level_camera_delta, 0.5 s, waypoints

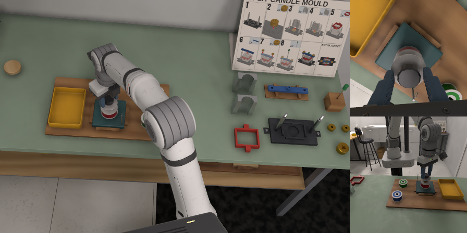R -98 1172 754, 0 100 1, 74 -1 67, 43. Camera 2084, 9 85 51, 99 -11 0

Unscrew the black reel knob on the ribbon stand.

R501499500500500500457
